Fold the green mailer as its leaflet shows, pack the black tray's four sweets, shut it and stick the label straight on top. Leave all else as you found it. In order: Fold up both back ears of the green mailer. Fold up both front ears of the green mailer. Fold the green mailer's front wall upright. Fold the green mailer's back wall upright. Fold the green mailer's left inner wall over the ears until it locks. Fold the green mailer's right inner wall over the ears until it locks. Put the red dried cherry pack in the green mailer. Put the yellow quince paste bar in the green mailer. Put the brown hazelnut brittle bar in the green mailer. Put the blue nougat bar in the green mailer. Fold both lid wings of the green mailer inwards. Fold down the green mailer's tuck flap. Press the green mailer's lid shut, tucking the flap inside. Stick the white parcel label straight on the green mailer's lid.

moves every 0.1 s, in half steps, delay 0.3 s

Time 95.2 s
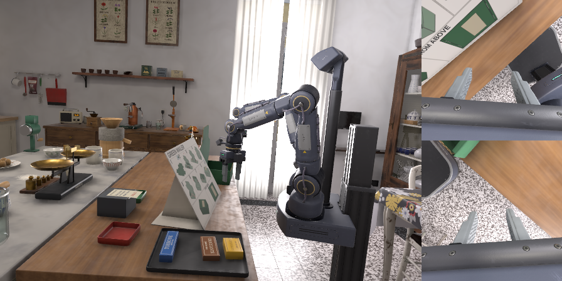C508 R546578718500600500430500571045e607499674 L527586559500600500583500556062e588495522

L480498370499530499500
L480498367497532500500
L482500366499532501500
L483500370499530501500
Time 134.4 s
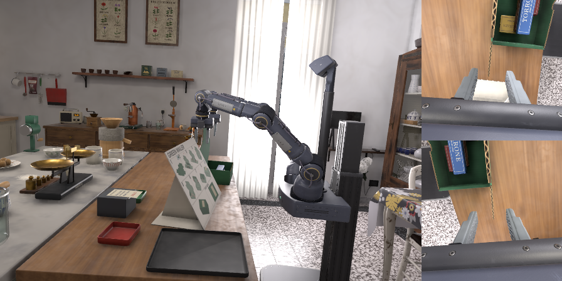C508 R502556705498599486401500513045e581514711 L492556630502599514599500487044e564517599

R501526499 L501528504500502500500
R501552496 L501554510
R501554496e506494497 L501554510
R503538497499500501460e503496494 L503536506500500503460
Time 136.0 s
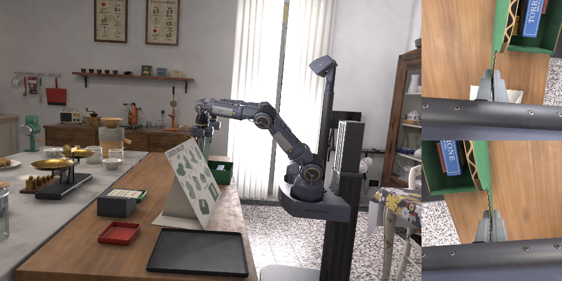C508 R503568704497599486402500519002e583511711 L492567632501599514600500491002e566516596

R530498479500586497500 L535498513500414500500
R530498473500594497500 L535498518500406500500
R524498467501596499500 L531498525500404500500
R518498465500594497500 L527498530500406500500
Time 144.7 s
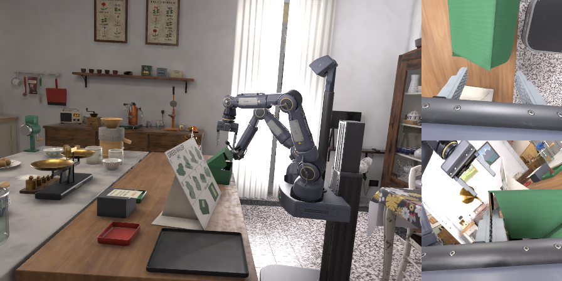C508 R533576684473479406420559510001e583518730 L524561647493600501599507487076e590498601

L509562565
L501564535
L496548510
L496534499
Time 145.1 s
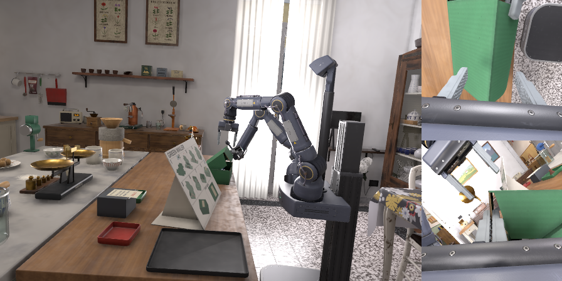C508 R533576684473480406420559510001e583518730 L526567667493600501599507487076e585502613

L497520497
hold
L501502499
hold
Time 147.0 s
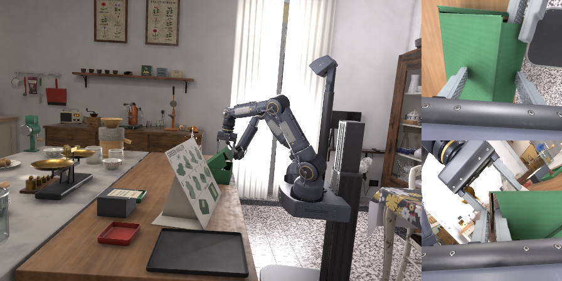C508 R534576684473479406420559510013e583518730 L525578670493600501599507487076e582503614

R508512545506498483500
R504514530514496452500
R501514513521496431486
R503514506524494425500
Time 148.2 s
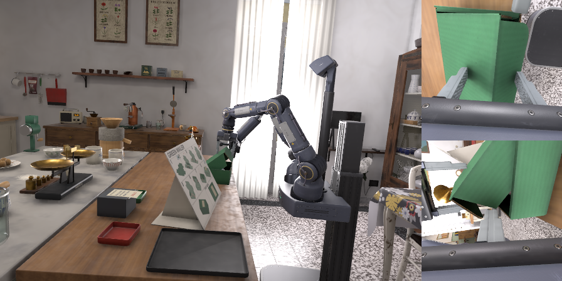C508 R535587691487532406501595533000e590509724 L525578670494600501599507487076e582503614

R501506499
hold
hold
L490508504500498500500
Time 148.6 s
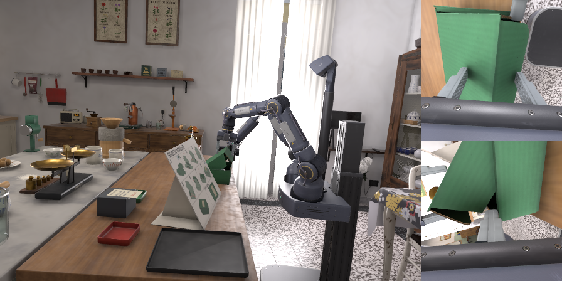C508 R535591690489534407504594534000e588511723 L525578670494600501599507487076e582503614

L480518508499498499500
L477522508500498497500
L480524506
L487524501501500507500
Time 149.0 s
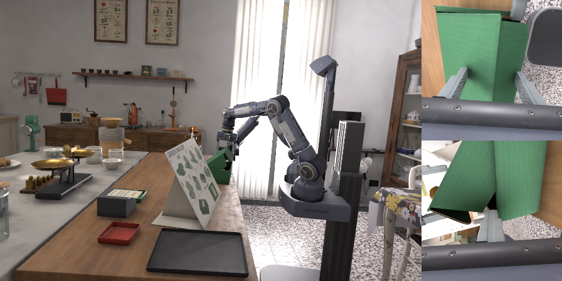C508 R535591690489534407504594533000e588511724 L523579671494600501599506488076e580505616

L496524499501500516500
L503520497503500520500
L507520499503500520500
L511516497501500516500
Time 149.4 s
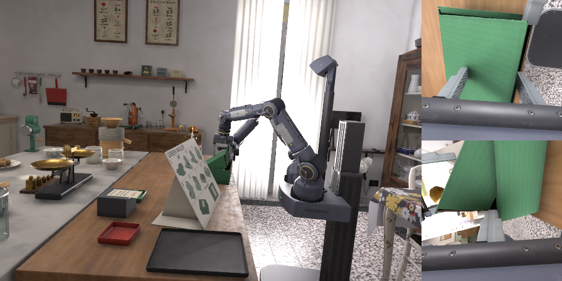C508 R535591690489534406504594533000e587511724 L520584672492600501599508488076e579506617

R501502501 L516514496
R503492506 L524510496499500496500
R501480513 L534508494497500483500
R503472525 L535512496497500475500
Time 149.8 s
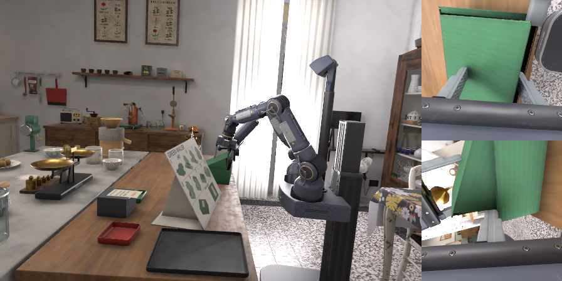C508 R535591690489533406504594533000e587511723 L521587672479598502597521489077e584503616

R501468538 L530520496497500472500
R503470542500498500500 L520522497497500477500
R504468538 L514520497499500484500
R506464534 L510516499
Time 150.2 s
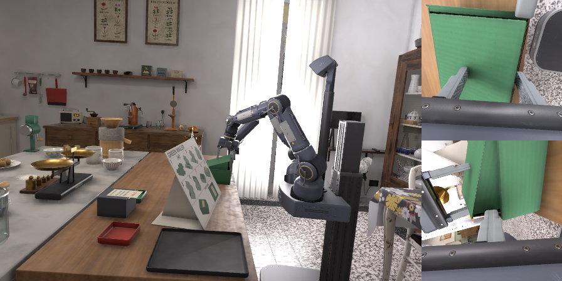C508 R536587694489534407504594534000e591509725 L527589671490599501599510489076e581504616

R506460528 L506510497
R506466523
R504476516 L504500499500502497460
R501486507 L504486499500502497460
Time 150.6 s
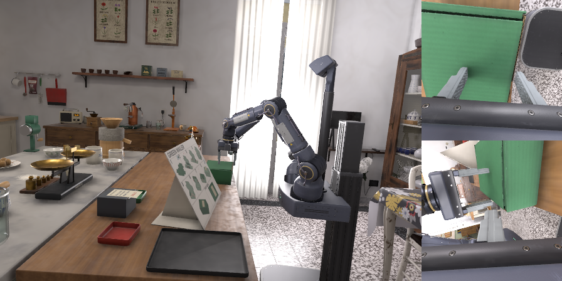C508 R536580703489534407504594534000e594508728 L528592671498600500599502489076e579506616

R501494501 L504466499500500497460
L501440499500500500462
L503430497500500500500
L503452497
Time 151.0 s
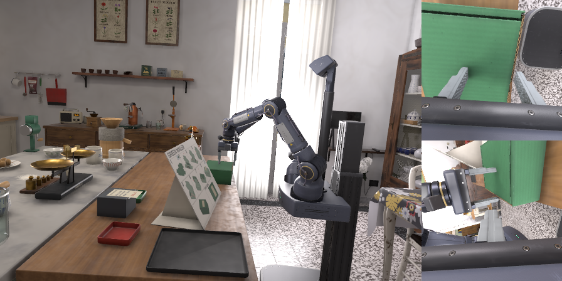C508 R536575706490534407504594534000e596507728 L529591671499600500599501488061e579505616

hold
hold
hold
hold
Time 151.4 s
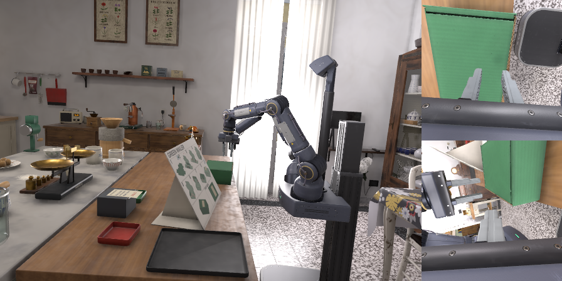C508 R537575706490534407504594534000e595507728 L529580671500600500599501488030e581504615

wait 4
L501498496
hold
hold
L501500499
hold
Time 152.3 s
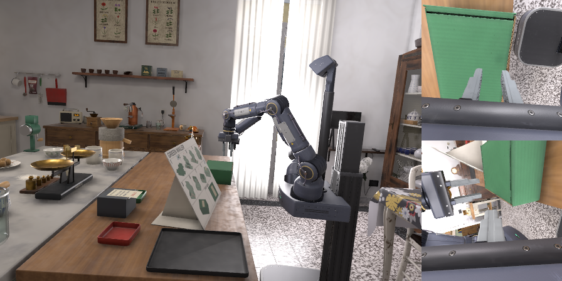C508 R536575706490534407504594534000e595507728 L529580671500600500599500488030e581504614

R500500500500502500500
R493502504499506501500
R482506513500512503500e499508513
R469508520500518503500e503510525
R460510528499524504500e507510535
R453510538499530504500e511512542
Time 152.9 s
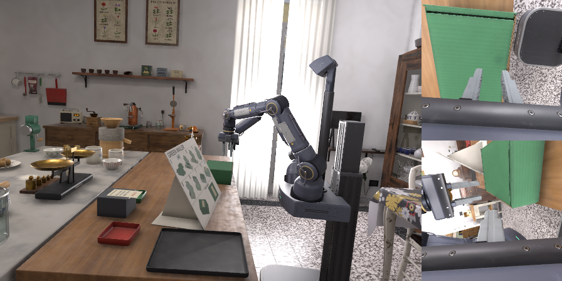C508 R534576708485534407505594533000e595508730 L528580671500600500599500488030e581504615

R448508550500534506500e518514547
R443504562499540507500e524516549
R442498575497544506500e528516551
R443492585496548504500e534514551
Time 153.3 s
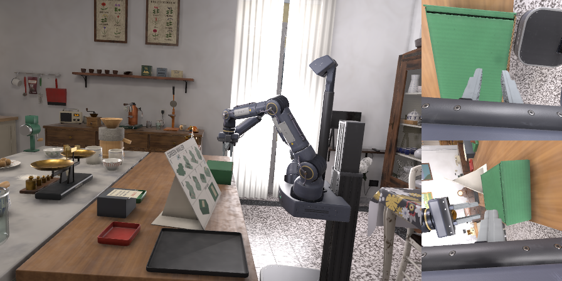C508 R524579716464532412508595531000e598510739 L528580671500600500599500488030e581504615

R448486595496550504500e540514551
R456482603496552504500e544514547
R466478607494550506500e544512541 Le503500508
R475474610493548504500e545510537
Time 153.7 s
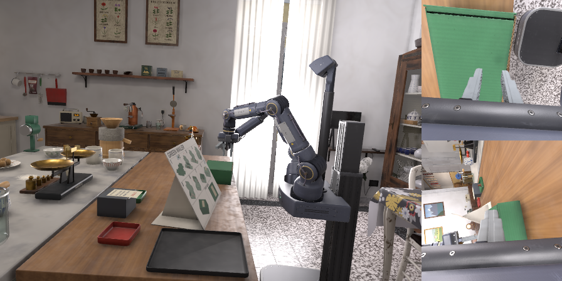C508 R511578735435528429515596524000e605513750 L528580671500600500599500488030e581504615

R486472605494544503500e544508530
R493472595496540501500e541506524
R500474582496536501500e535504518
R504478566496528501500e528504514
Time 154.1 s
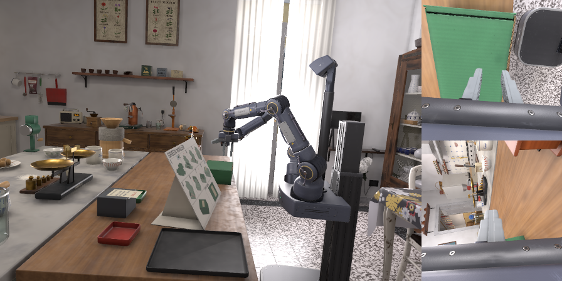C508 R505573759414523455519597514000e615516758 L529580671500600500599500488030e582504615

R507482552496522501500e521504510
R506486534497514503500e513504507
R503492514499506501500e504502504
Re500502503
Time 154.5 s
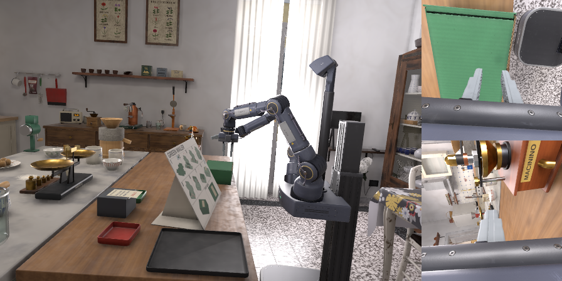C508 R505568775406522475521598506000e622516761 L529580671500600500599500488030e582504615

hold
hold
hold
hold
hold
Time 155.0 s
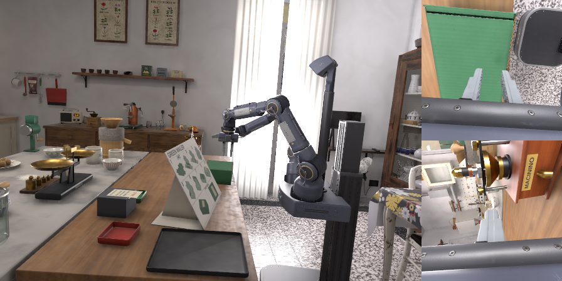C508 R505568777405521477520598505000e623516761 L528580671500600500599500488030e582503615

R501496496
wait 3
R503498497 B500500503
B501500510
B502499521
B503499533
B504499544
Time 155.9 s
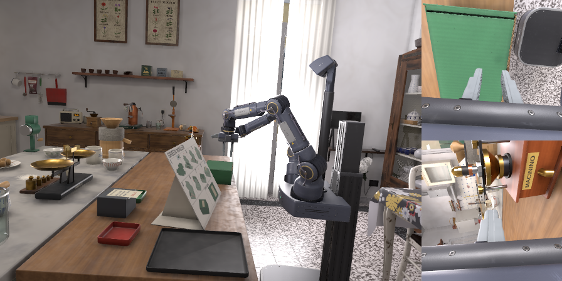C508 R503568775405521476520598505000e621516761 L528580669500600500599500489030e582503614

B504499552
B505499561
B506499566
B506499573
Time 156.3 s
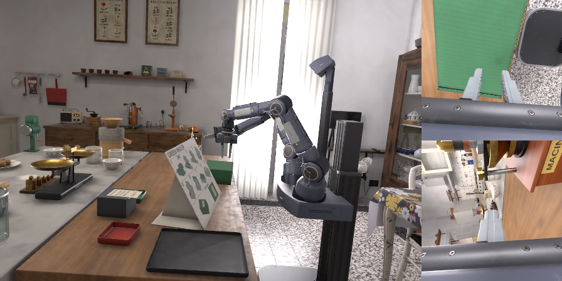C508 R487568756409521464519598507000e606516757 L525580654500600500600500502030e586504607

B506498575
B506498578
B506499576
B507499576
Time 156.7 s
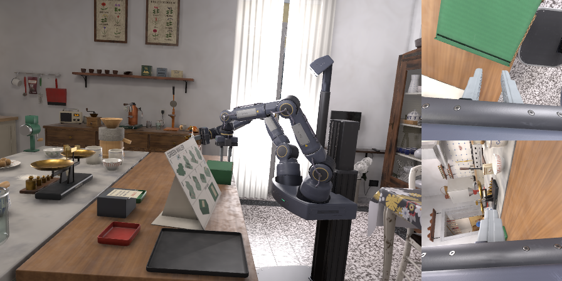C508 R465568719419521445517598511000e581516746 L524580628500600500597500524030e594503595

B506498571
B506498568
B505499560
B504499550
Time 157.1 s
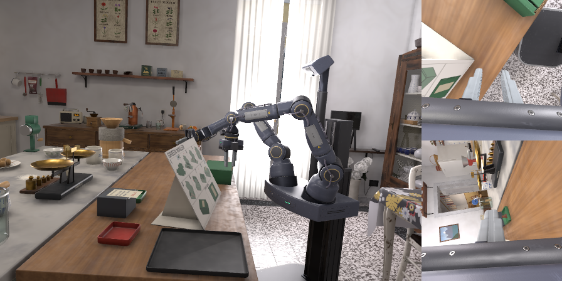C508 R452568677434521428514598515000e558516730 L530580602500600500589500545030e605503585

B503499541
B503500532
B502500521
B501500510
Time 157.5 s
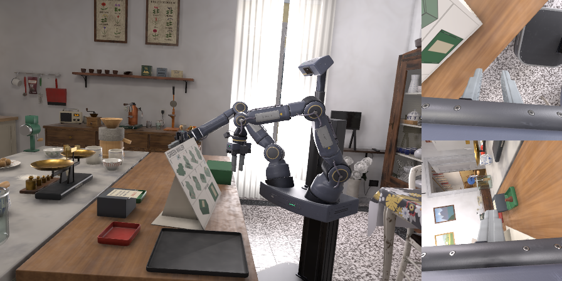C508 R448568645446521418512598517000e545516715 L537580584500600500581500559030e614503580

hold
B500500501
B500500503
B500500506
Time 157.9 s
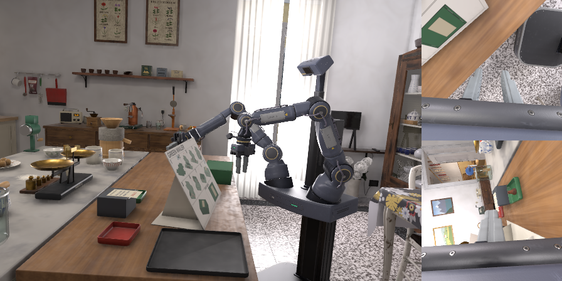C508 R448568638449521416511598518000e542516711 L540580580500600500578500562030e617503579

B501499507
B501499509
B501500510
B501500511
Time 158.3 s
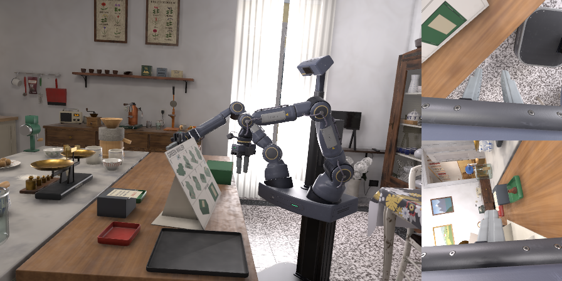C508 R448568635451521415511598518000e541516709 L541580578500600500577500563030e617503579

B501500512
B501500514
B501499515
B501499516
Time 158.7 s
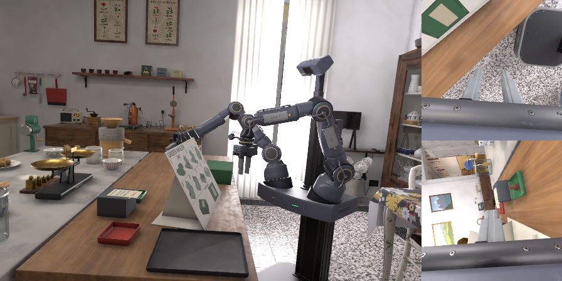C508 R448568628454521414510598518000e538516706 L543580575500600500575500566030e620503578

B501500516
B502500517
B502500517
B501499517
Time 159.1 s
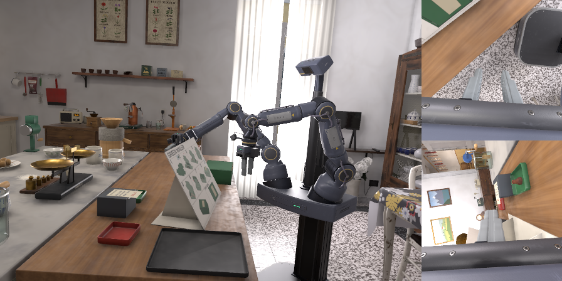C508 R449568619458521412509598519000e535516701 L546580570500600500572500570030e622503577

B501499517
B502500517
B502500517
B501500516
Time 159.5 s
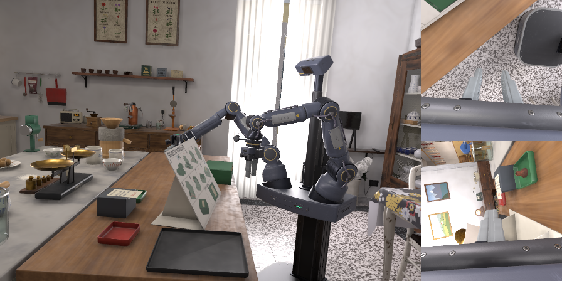C508 R450568609463521410508598519000e532516695 L549580565500600500568500573030e626503576

B501499516
B501499515
B501500515
B501500513
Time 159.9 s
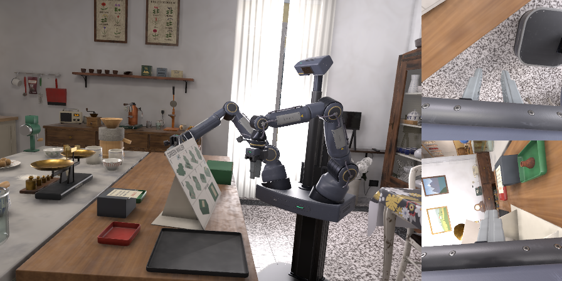C508 R452568599467521408507598519000e529516689 L553580561500600500564500577030e629503575

B501500511
B501500511
B501500509
B501499507
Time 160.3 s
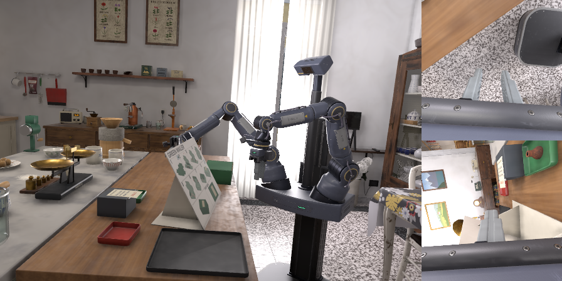C508 R454568591471521407506598520000e527516685 L557580557500600500561500579030e632503575

B500499506
B500500505
hold
B500500501
